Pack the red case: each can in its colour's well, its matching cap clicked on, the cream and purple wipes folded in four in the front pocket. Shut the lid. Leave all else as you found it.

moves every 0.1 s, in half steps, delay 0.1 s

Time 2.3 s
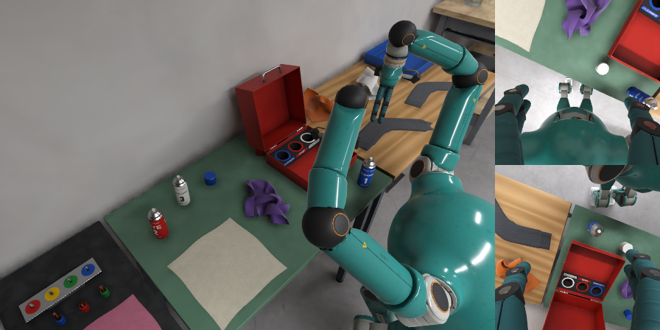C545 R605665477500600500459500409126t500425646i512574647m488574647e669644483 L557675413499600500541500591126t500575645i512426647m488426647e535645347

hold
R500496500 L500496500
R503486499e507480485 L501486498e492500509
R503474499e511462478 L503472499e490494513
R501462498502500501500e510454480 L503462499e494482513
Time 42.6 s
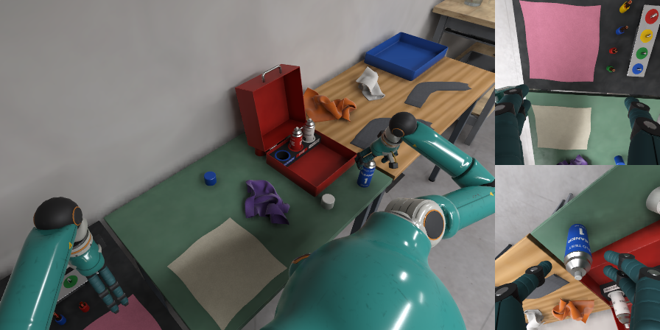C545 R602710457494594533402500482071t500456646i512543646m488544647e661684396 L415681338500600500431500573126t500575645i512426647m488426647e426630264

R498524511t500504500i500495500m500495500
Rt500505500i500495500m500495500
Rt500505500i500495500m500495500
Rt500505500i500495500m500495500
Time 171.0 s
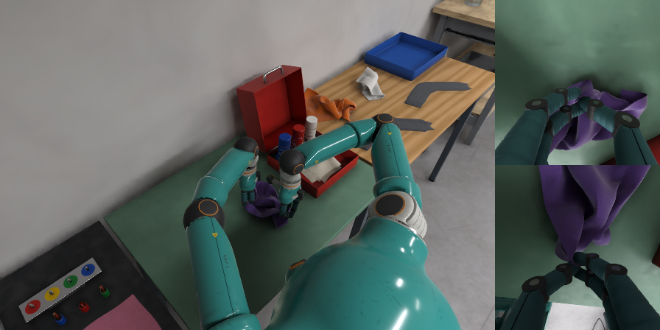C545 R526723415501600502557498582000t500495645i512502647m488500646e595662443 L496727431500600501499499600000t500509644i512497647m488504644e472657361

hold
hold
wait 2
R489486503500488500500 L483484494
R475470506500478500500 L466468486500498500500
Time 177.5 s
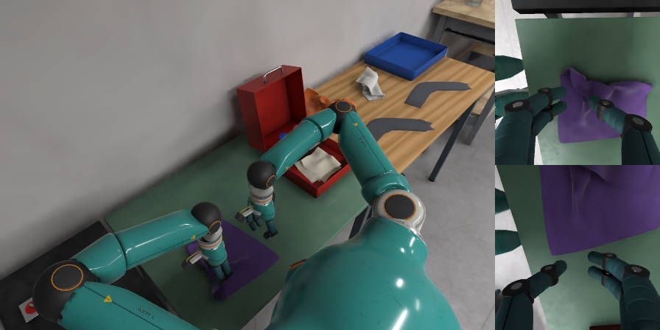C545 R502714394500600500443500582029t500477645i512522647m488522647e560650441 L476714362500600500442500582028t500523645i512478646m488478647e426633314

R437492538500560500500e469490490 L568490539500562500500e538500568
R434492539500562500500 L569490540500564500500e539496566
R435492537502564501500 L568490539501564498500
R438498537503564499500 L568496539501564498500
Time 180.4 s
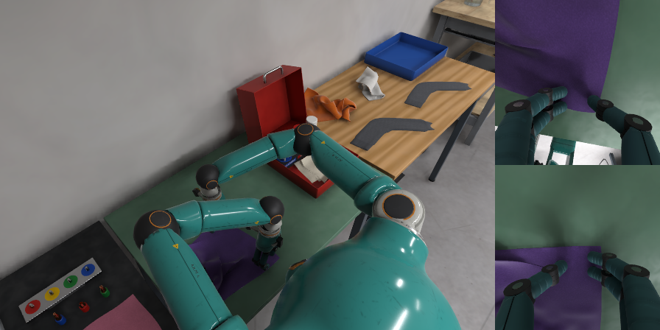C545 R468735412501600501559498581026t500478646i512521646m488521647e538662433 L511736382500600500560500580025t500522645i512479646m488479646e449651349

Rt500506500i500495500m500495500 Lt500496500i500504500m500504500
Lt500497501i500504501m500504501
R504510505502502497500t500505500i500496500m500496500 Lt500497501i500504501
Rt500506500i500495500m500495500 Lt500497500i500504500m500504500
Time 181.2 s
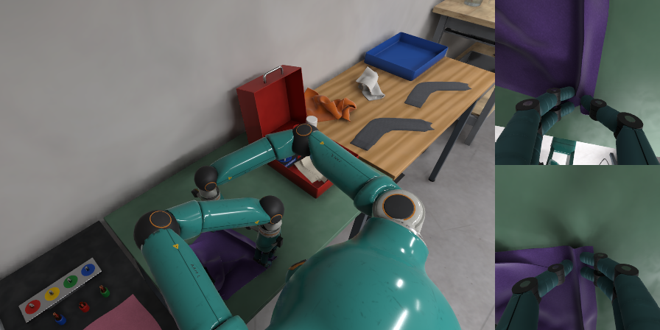C545 R467734411502600503560497580008t500486646i512511646m488511647e537662432 L511736382499600499560501580006t500513645i512489646m488489646e449651349

Rt500506499i500495500m500495500 Lt500497500i500505500m500504500
Rt500506499i500495500m500495500 Lt500497500i500505500m500504500
Rt500506499i500495500m500495500 Lt500502500i500505500m500504500
Rt500501500i500495500m500494500 Li500505500m500505500
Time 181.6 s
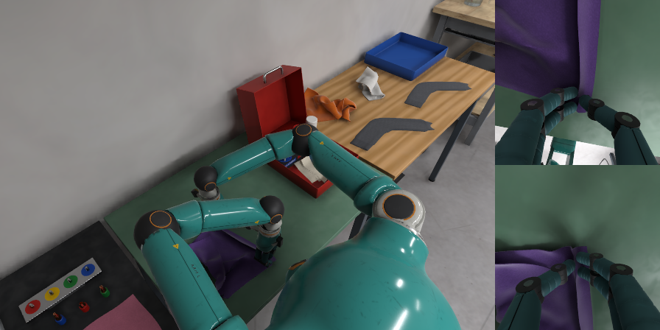C545 R467734411502600503559496580001t500489646i512506647m488507647e537661432 L511736382500600499560501580001t500511645i512493647m488492646e449651349

R504512505t500505498i500497499m500497499 Li500506500m500505500
Rt500511495i500493496m500492496 Li500500499m500505500
Rt500517492i500489494m500489494 Lt500501500i500501500m500502500
Rt500519492i500487494m500487494 Lt500495498i500505498m500503498
Rt500518492 Lt500489496i500510496m500507496
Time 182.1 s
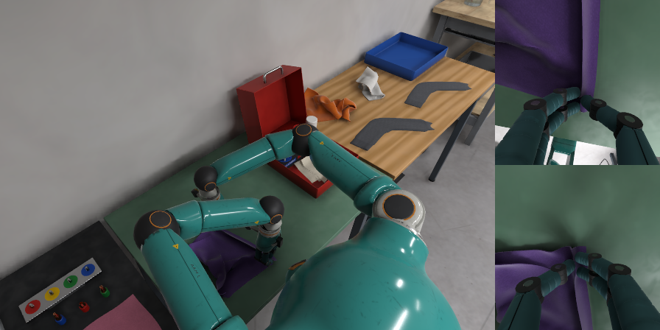C545 R467734411502600504559496580000t500489646i512504647m488505647e537661432 L511736381499600499560501580000t500513645i512495646m488497646e449651349

Lt500485494i500512495m500510495
Ri500488494 L500508500t500486494
hold
Lm500508496
R503508502 L498506499
R502496501500500500500 L499492497
R499480502497500501500 L498474496
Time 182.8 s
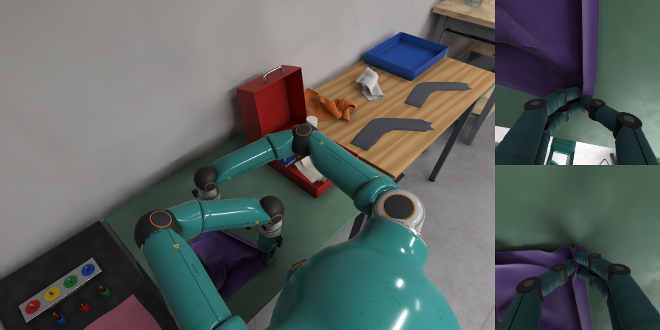C545 R468734411502600504559495580000t500489646i512504647m488505647e537661432 L511736381499600499560501580000t500512644i512496646m488499645e449651349

R496458500496500502500 L498452496i500512494
R493448496495500504500 L500444493501500498500
R495454497e504472500 L500450493
R496466500496500502500 L500464496501500498500
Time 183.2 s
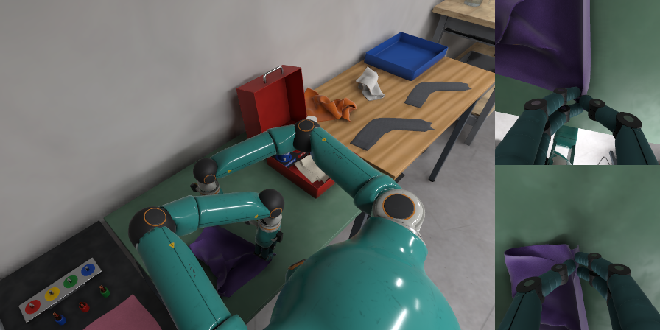C545 R467727411501600501559499580000t500489646i512504647m488506647e538658433 L510728381500600499560501580000t500511644i512496647m488501644e447646347

R497482501 L501480498
hold
hold
hold
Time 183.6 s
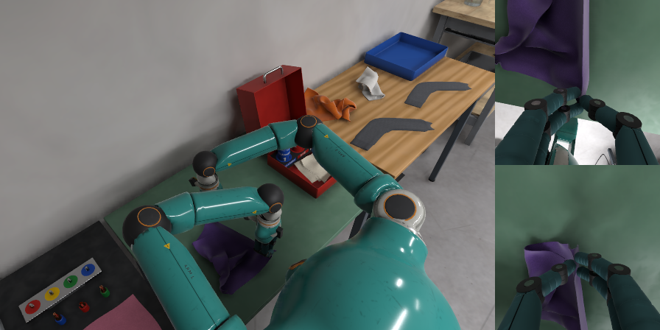C545 R467722411500600500559500580000t500489646i512504647m488506647e539655433 L510722380500600500559500580000t500512644i512496647m488501644e446643345

R498486511500512500500 L482488498500512500500
R499472521500524500500 L463472499500524500500
R500464526500532500500 L452464499500530500500
R503462530501534498500 L447462498500534500500e467478461
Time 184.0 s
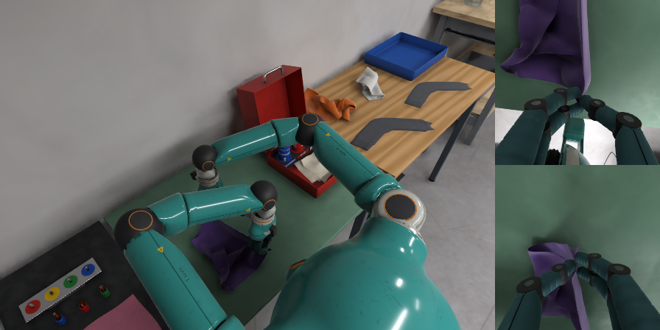C545 R466717415500600500571501570000t500489646i512504647m488506647e540652433 L503717380500600500571500571000t500511644i512496646m488502644e441641340

R502458532501536498500 L444458499500536500500
R501458529500536500500 L444458499498536499500
R501460529500536500500 L444460499497536501500
R502458532500536500500 L444460499499536502500
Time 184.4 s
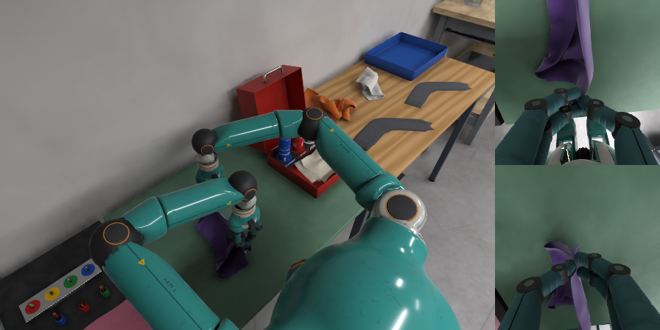C545 R467709420500600500586500551000t500490646i512504647m488506647e541649433 L493709380501600500586500552000t500509644i512497646m488504642e436638333

R501458529500536500500 L446458500500536500500
R501460524500534500500 L448460501500534500500
R501460522500534500500 L450462502500532500500
R502462520501536498500 L453466504500532500500
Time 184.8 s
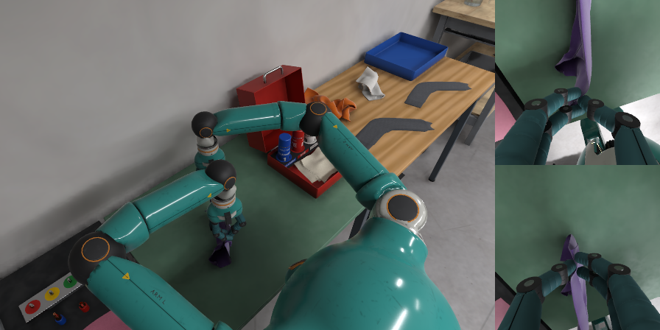C545 R467699426499600500596501527000t500490646i512504647m488506647e542644433 L481700380500600500596500527000t500509644i512497646m488504643e430636325

R502464515501534498500 L450466509500532500500
R503466511500532500500 L448464513500534500500
R503466511500532500500 L447464517500536500500
R504466509500532500500 L445464520500536500500
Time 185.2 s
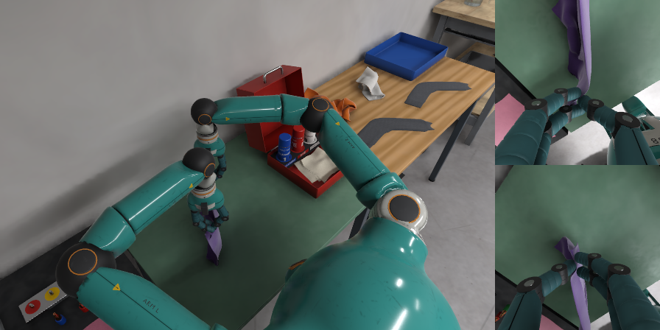C545 R468691429500600500600500501000t500490646i512504647m488506647e543640432 L469692382500600500600500502000t500509644i512497646m488504643e427635320

R503468507500534500500 L444466522500536500500
R501466506500534500500 L444466522499536502500e504488500
R502464504498534499500 L446464523499536502500
R505464503498536499500e499472490 L446464523500536500500
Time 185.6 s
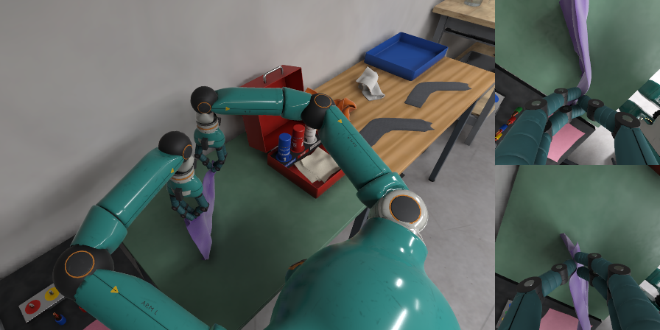C545 R468683431500600500597500475000t500490646i512504647m488506647e543636431 L457684387500600499597500475000t500509644i512497646m488504643e427634318

R503464502500536500500e501476491 L446464523500536500500
R503464502501534498500e501480491 L446464523502536501500
R503466502501534498500 L448464524502536501500
R502468504500534500500 L445468525500536500500
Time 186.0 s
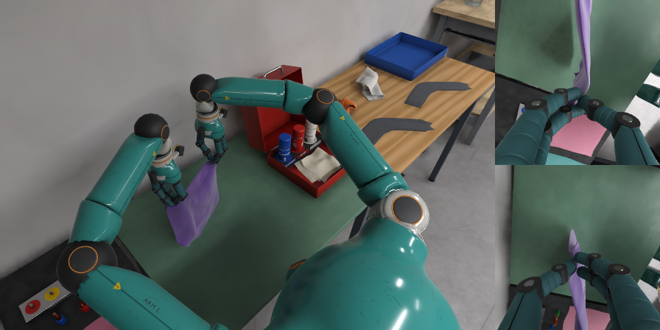C545 R469675432500600500586500450000t500490646i512504647m488506647e543631429 L445676392500600500586500450000t500509644i512497646m488504643e429633320

R501466506500532500500 L445464525500536500500
R501476506500530500500 L449474522500532500500
R499498506500522500500 L461496518502522501500
R502522508500514500500 L476524509502512501500
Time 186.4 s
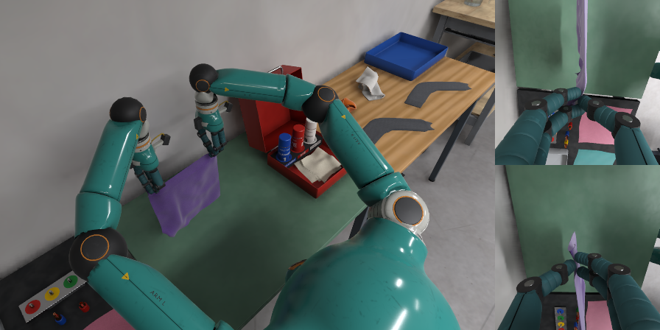C545 R469669432500600500572500431000t500490646i512504647m488506647e543628427 L433669398501600500571499430000t500509644i512497646m488504643e432632325

R511544497 L495548492
R521560485501502498500 L514562478
R530566474 L524566468
R536568468 L530566462499500502500
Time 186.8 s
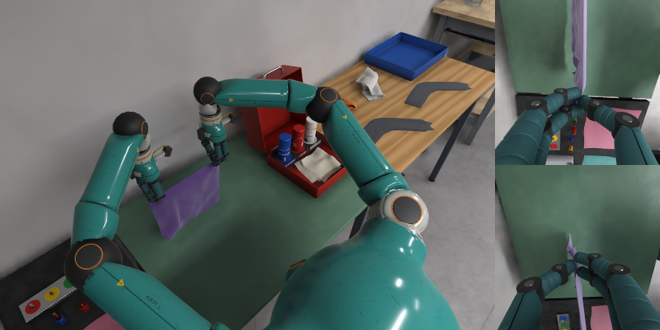C545 R472679430500600500569500428000t500490646i512504647m488506647e546631430 L434680396500600500569500427000t500509644i512496646m488504643e429637323

R542570462 L537568455
R548570457 L542570451
R550570453 L543572449e477520460
R550570453 L544570447
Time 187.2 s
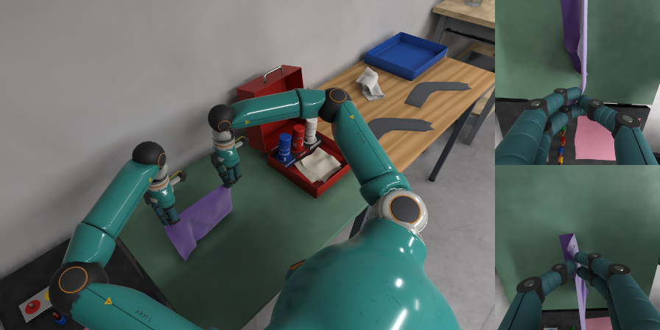C545 R482696420499600500569501428000t500490646i512504647m488506647e556636437 L444696385500600500568501427000t500509644i512496646m488504643e422644313

R548568452 L544568447498498499500
R547566454 L543566449
R546564456e520514510 L543564449
R546562456e514516508 L545564450
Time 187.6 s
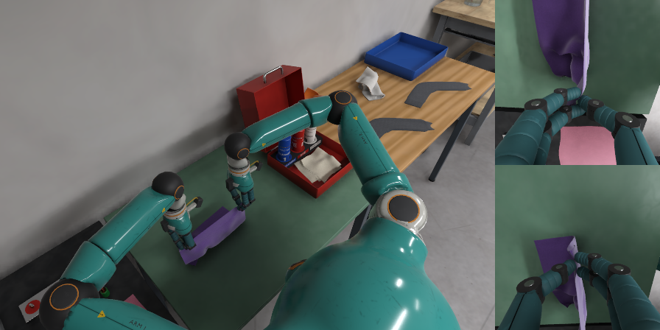C545 R490708411499600500569501428000t500490646i512504647m488506647e559639439 L453709376500600500569500427000t500509644i512496646m488504643e420647309

R549562455e510516506 L545562450
R546560456e509520508 L542560451
R537548462 L535548458
R532542470 L528544466
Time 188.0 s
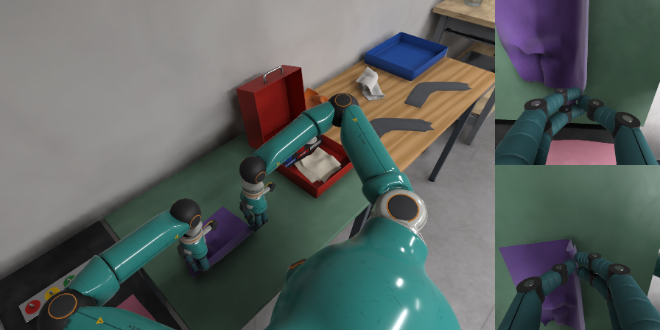C545 R500721401499600500569501428000t500490646i512504647m488506647e561642440 L462721367500600500569500427000t500509644i512496646m488504643e418652306

R518522485 L515522479
L506508490
hold
hold
R515504488t500514493i500491495m500490495 L512504484499500502500t500492496i500509496m500499500
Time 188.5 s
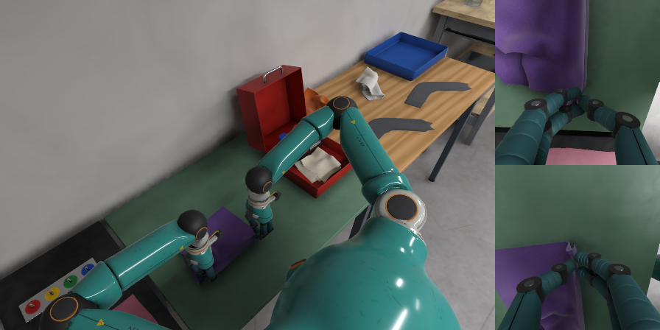C545 R502725398499600500569501428000t500490646i512504647m488506647e561645441 L465725364501600500569500427000t500509644i512496646m488504643e417655306

R526506473t500501497i500504499m500503498 L525508471t500503499i500496499m500487503
R533508466t500487499i500518500m500517499 L534508464t500515501i500481500m500479503
R532504463t500481500i500519500m500519500 L535504463t500520502m500474503
R527486467498500499500t500482501i500520501m500519501 L530486469i500479501m500478502
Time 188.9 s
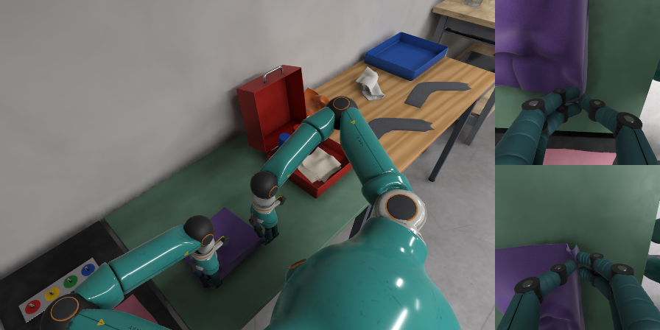C545 R507726394500600500569501428004t500488644i512509646m488510646e561645441 L469727359500600500569500427002t500513643i512492646m488495644e417656306

R517466480 L521466480m500485501
R498458503t500497500i500506500m500505500e510468495 L499458502i500493500
R477462526 L476462523
R458474545 L458474542
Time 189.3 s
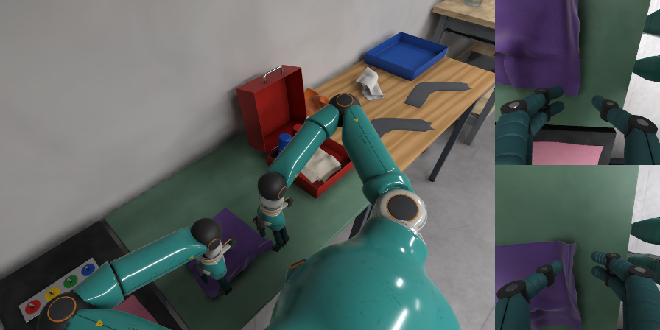C545 R510720390500600500569500428040t500471645i512527647m488528647e563641440 L473721355500600500569500427039t500529645i512472647m488473646e418653305

R449488556 L447486552
R446492561 L444490557e502494508
R449492560 L445490555
R458492549502500501500 L456492546
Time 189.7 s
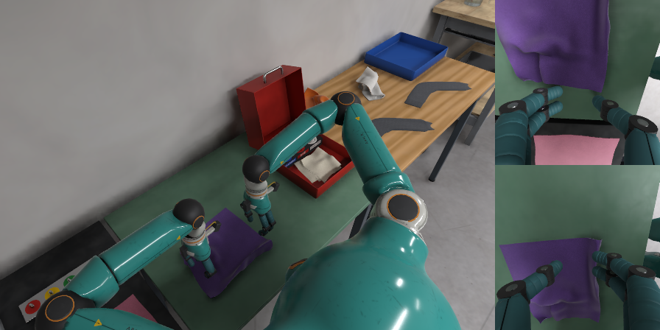C545 R500716401500600499569499428040t500471645i512528647m488528647e562641440 L462716366500600499569500427040t500529645i512472646m488472646e418651306

R468492537 L467494534
R483496520 L482498517
R494500506 L494498506
hold
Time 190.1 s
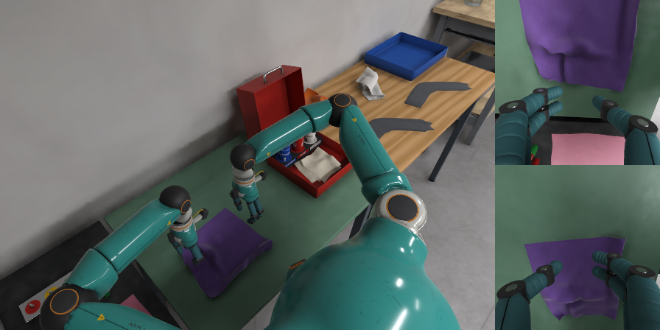C545 R493715409500600499569499428040t500471645i512528647m488528647e560642440 L454715374500600499569500427040t500529645i512472646m488472646e419651308

L500500500
R500500500 L500502500501496498500t500497500i500503500m500503500
L498504503501484498500i500502500
L495504509500468500500i500503500
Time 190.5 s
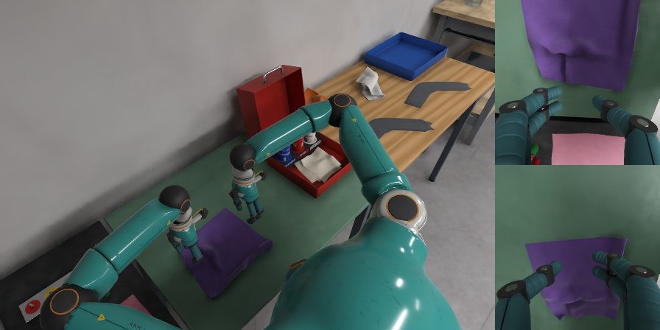C545 R493715409500600500569500428040t500471645i512528647m488528647e560642440 L454715374500600500570500428039t500529645i512472646m488472646e419651308

L492506514499450502500t500495499i500504499m500503499
L490508517500440500500t500499500i500500501m500500501
L488508519500434500500t500501500i500500501
L490510517500432500500m500500501e504496512
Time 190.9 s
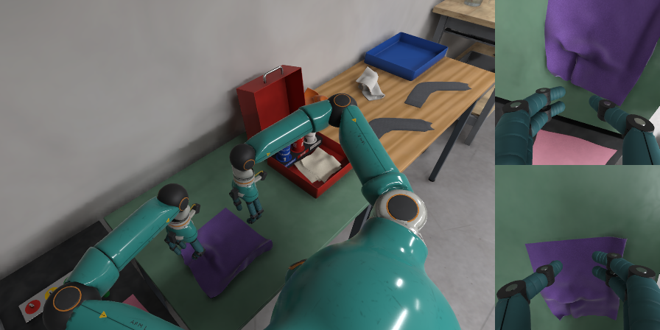C545 R493715409500600500569500428040t500471645i512528647m488528647e560642440 L453716377500600500590500456032t500524645i512476646m488475646e419652310

Re501492498 L490508517502434501500
L488508519501432503500
L488508519500432500500
L488512516500432500500
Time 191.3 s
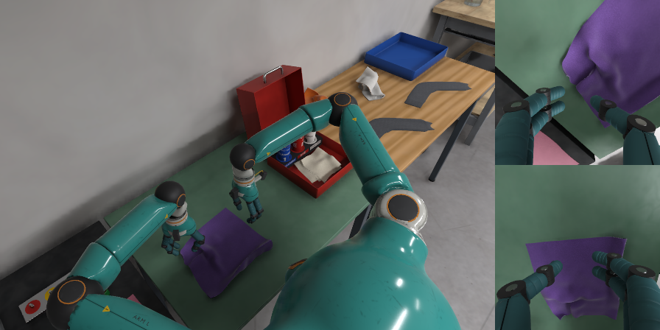C545 R492714409500600500569500428040t500471645i512528647m488528647e560641439 L450718381500600500600500506034t500526645i512475647m488475647e420651312

L488508519500434500500
L491508518500438500500
L492508514499446502500
L492506509499460502500
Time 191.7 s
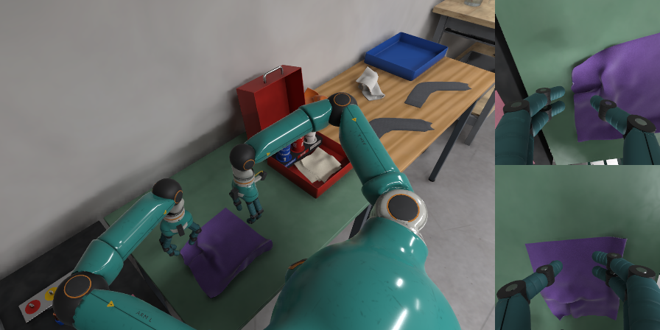C545 R493715409500600500569500428040t500471645i512528647m488528647e560641439 L448720385501600500584500554034t500526645i512475647m488475647e421653315

L497502505502480501500
hold
L500500500500498500500
hold
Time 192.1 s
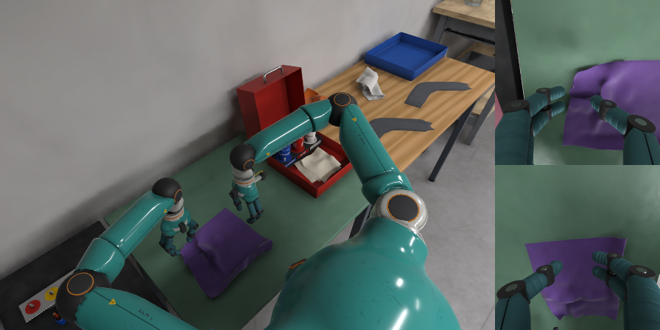C545 R493715409500600500569500428040t500471645i512528647m488528647e560641439 L447721386500600500573500569034t500526645i512475647m488475647e421653316

L500500500
L500502500
L497514501
L494530501
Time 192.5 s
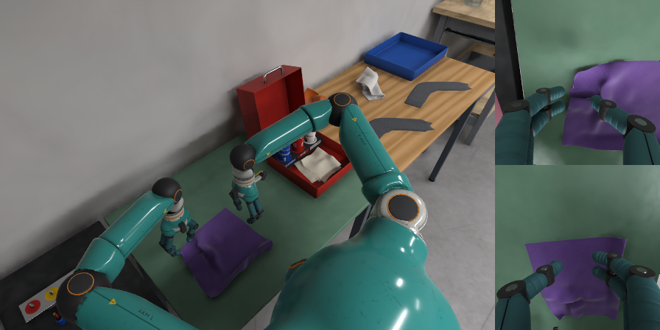C545 R493715409500600500569500428040t500471645i512528647m488528647e560641439 L447722386500600500572500569034t500526645i512475647m488475647e421653316

L493542500
L492546502
L494540501
L497530501
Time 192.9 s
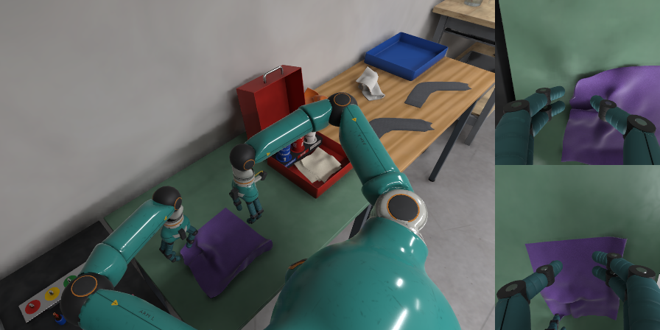C545 R493715409500600500569500428040t500471645i512528647m488528647e560641439 L445731386500600499572500569034t500526645i512475647m488475647e421658316

L500524500
L500522500
L500512500
hold
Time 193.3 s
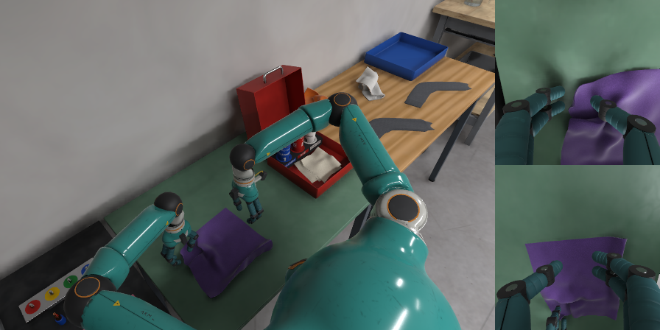C545 R493715409500600500569500428040t500471645i512528647m488528647e560641439 L445736386500600500572500569034t500526645i512475647m488475647e421661317

hold
L500500500499500502500t500497500i500506499m500505499
Lt500496500m500506499
Li500506500m500506500
Lt500496500i500505500m500505500
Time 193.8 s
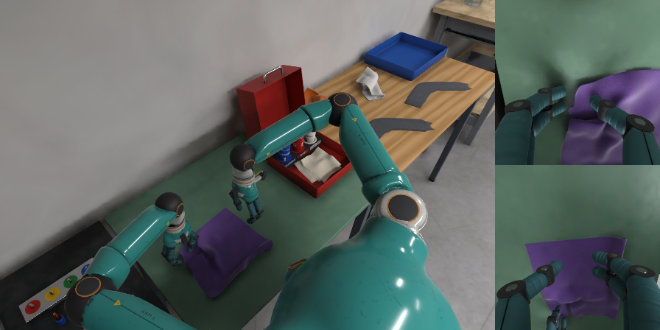C545 R493715409500600500569500428040t500471645i512528647m488528647e560641439 L445736386499600499572501569029t500524645i512478647m488478647e422661317

Lt500496500i500505500m500505500
Lt500496500i500505500m500505500
Lt500496500i500505500m500505500
Lt500496500i500505500m500505500
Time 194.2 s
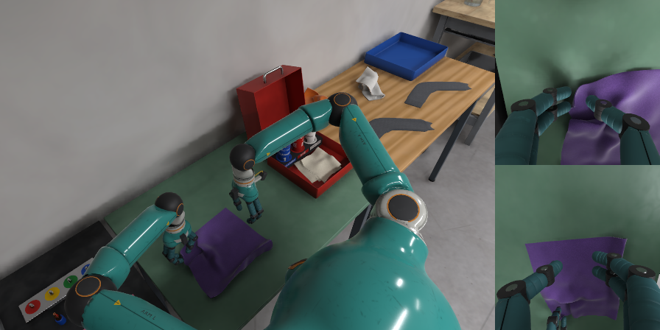C545 R493715409500600500569500428040t500471645i512528647m488528647e560641439 L445736386499600499572501569018t500520645i512484647m488484647e422661317

Lt500496500i500505500m500505500
Lt500496500i500505500m500505500
L500500500499500502500t500496500i500505500m500505500
Lt500496501i500505500m500505500
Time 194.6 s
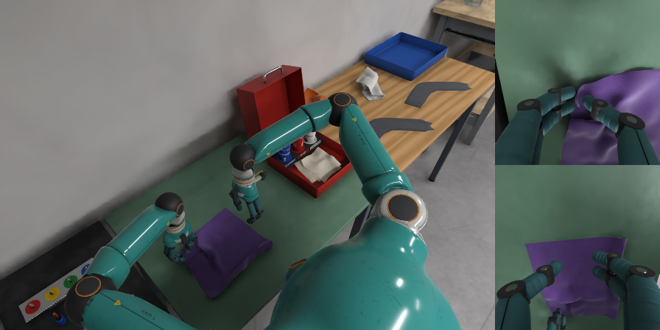C545 R493715409500600500569500428040t500471645i512528647m488528647e560641439 L445736386499600499572501569008t500515645i512490647m488490647e422661317

Lt500496501i500505500m500505500
Lt500495500i500506500m500506500
Lt500494500i500506500m500506500
Lt500493499
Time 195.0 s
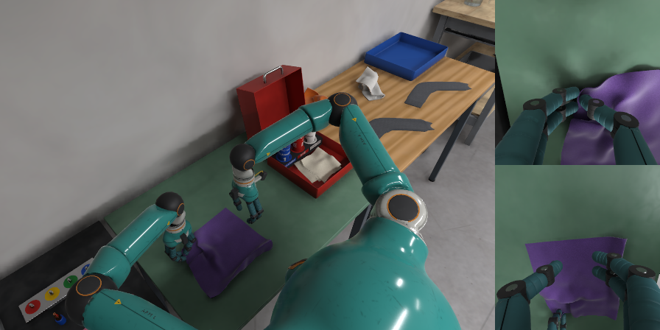C545 R493715409500600500569500428040t500471645i512528647m488528647e560641439 L445736386499600499572502569000t500511646i512495647m488495647e422661318

Lt500495498i500505498m500504498
Lt500489495i500510495m500510495
Lt500484492i500514493m500514493
Lt500482491i500515493m500515493
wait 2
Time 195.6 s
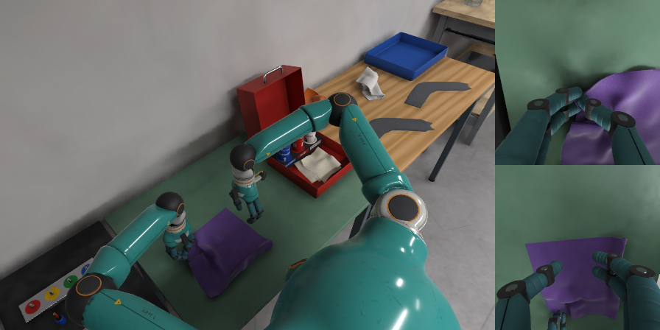C545 R493715409500600500569500428040t500471645i512528647m488528647e560641439 L445736386499600499572502569000t500507646i512498647m488499647e422661318

hold
L494484501501500498500
L486470503
L471472508501500498500
L460482511
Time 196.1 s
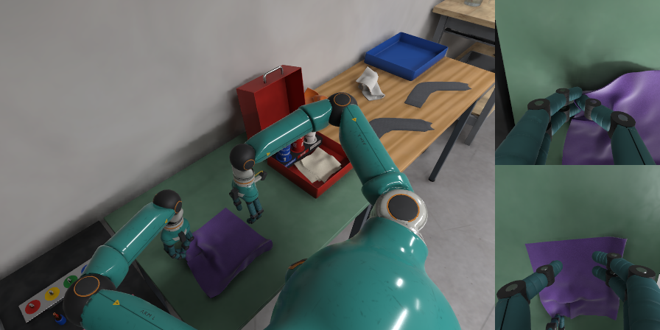C545 R493715409500600500569500428040t500471645i512528647m488528647e560641439 L444733387499600499572501569000t500507646i512498647m488499647e421659317

L453494511
L450504512
L455508512
L463506510
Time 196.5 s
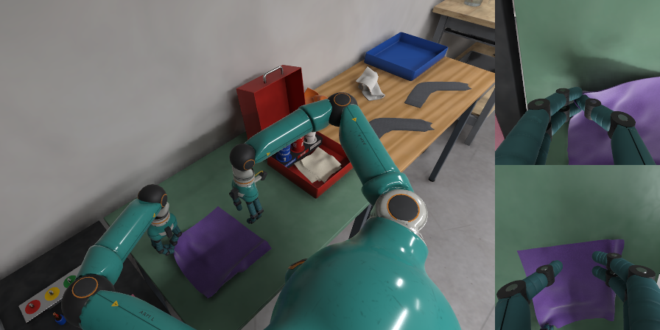C545 R493715409500600500569500428040t500471645i512528647m488528647e560641439 L434731389500600499572500569000t500507646i512498647m488499647e421659317

L478502505
hold
L500500500502500501500
hold
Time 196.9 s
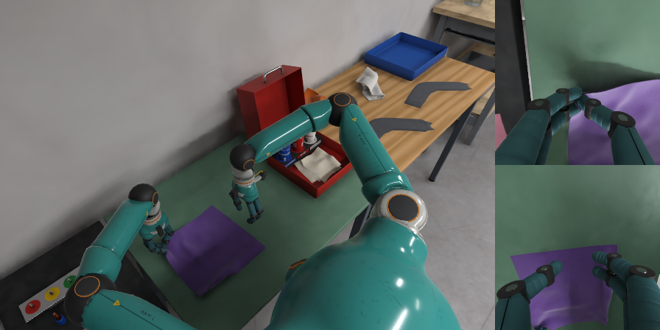C545 R493715409500600500569500428040t500471645i512528647m488528647e560641439 L429732391500600499572501569000t500507646i512498647m488499647e422660317

hold
R497500501 L496500500t500485492i500513494
L492500498t500493495i500504496m500503497
R496500500 L493502496t500509499i500487499m500486500
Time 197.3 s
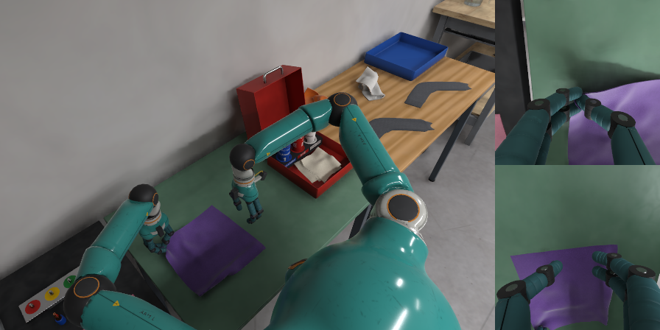C545 R492715409500600500569500428040t500471645i512528647m488528647e560641439 L428732391500600500572500569000t500507646i512498647m488499647e421660317

R493502500500498500500 L493502496t500520500i500480500m500481500
R493502500 L490500496t500523501i500474500m500474500
R493502503 L490496496t500515500m500481500
R492502502 L493484496t500506500i500490500m500489500
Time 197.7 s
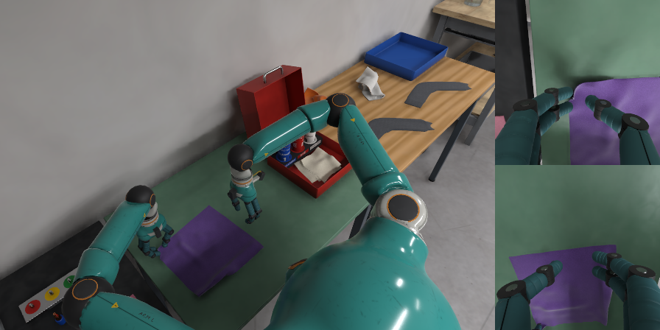C545 R491715409500600500570500428040t500471645i512528647m488528647e559642439 L426732390500600500572500569024t500523645i512482646m488483646e421660316

R491502499500498500500 L496468495
R490500501 L502458492500488500500
R490500501 L509460489500472500500e496470488
R490502501500498500500 L517470484500458500500
